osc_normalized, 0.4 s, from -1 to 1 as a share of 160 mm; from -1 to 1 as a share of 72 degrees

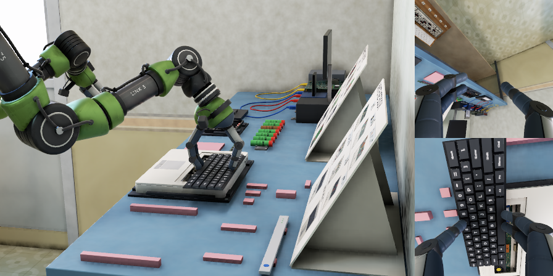R 615 -59 74, 0 0 -100, -86 51 0, 61, tips 0 -40 146, 12 38 147, -12 38 147. L 415 419 137, 48 28 -83, -40 91 8, 59, tips 0 39 146, 12 -37 147, -12 -37 147. Base. Camera 222 -1399 503, 26 93 -26, 96 -28 -3

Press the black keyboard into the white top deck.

[0.022, 0.462, -0.016, 0.000, 0.000, 0.000, 0.27, 0.000, 0.000, 0.000, 0.000, 0.000, 0.000, 0.000, 0.000, 0.000, 0.000, 0.002, -0.001, 0.000, 0.000, 0.000, 0.06, 0.000, 0.000, 0.000, 0.000, 0.000, 0.000, 0.000, 0.000, 0.000, 0.000, 0.000, 0.000]
